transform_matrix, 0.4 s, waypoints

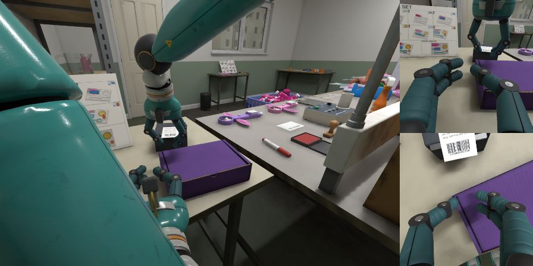R 621 -86 104, 29 -8 -95, -34 -94 -2, 28, tips 0 -22 146, 12 23 147, -12 24 147. L 477 -26 107, 100 2 -2, 2 -100 -2, 11, tips 0 15 146, 12 -13 146, -12 -13 147. Base. Head -20 25. Camera 195 -31 323, 85 -31 -42, -34 -94 0
right matrix: 0.894 -0.337 0.295 0.621 -0.328 -0.941 -0.082 -0.086 0.305 -0.024 -0.952 0.104; gripper: 0.028; thumb: 0.000 -0.022 0.146; index: 0.012 0.023 0.147; middle: -0.012 0.024 0.147
left matrix: 0.019 0.023 1.000 0.477 -0.017 -1.000 0.023 -0.026 1.000 -0.017 -0.019 0.107; gripper: 0.011; thumb: 0.000 0.015 0.146; index: 0.012 -0.013 0.146; middle: -0.012 -0.013 0.147
base: 0.000 0.000 0.000
head: -0.349 0.436

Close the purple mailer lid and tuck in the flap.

right matrix: 0.915 0.016 0.402 0.660 0.021 -1.000 -0.007 -0.075 0.402 0.015 -0.915 0.086; gripper: 0.011; thumb: 0.000 -0.012 0.146; index: 0.012 0.013 0.147; middle: -0.012 0.016 0.147
left matrix: 0.019 0.023 1.000 0.477 -0.017 -1.000 0.023 -0.027 1.000 -0.018 -0.019 0.106; gripper: 0.010; middle: -0.012 -0.013 0.146
head: -0.344 0.436
